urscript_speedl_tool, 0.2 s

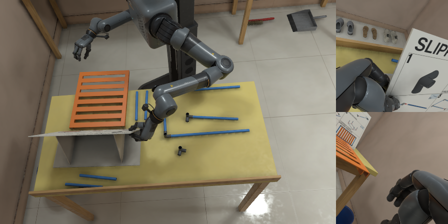R -596 1266 1133, -34 82 -46, -49 -58 -65, 35, tips 16 21 123, 26 72 124, 6 72 124, -13 40 67. L -234 1118 556, -83 50 27, -1 -49 87, 0, tips 16 -38 123, 24 -52 125, 6 -53 124, -13 -40 62. Base. Camera 2051, -5 86 50, 100 6 0

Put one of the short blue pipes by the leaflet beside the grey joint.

speedl(in_tool([0.000, 0.000, 0.000, 0.00, 0.00, 0.00]), a=5) # right
rq_move(163) # right
set_thumb([0.000, 0.000, 0.000]) # right
set_index([0.000, 0.000, 0.000]) # right
set_middle([0.000, 0.000, 0.000]) # right
set_ring([0.000, 0.000, 0.000]) # right
speedl(in_tool([0.022, -0.004, 0.029, 0.00, 0.00, 0.00]), a=5) # left
rq_move(255) # left
set_thumb([0.000, 0.000, 0.000]) # left
set_index([0.000, 0.000, 0.000]) # left
set_middle([0.000, 0.000, 0.000]) # left
set_ring([0.000, 0.000, -0.011]) # left
set_base([0.000, 0.000, 0.00])
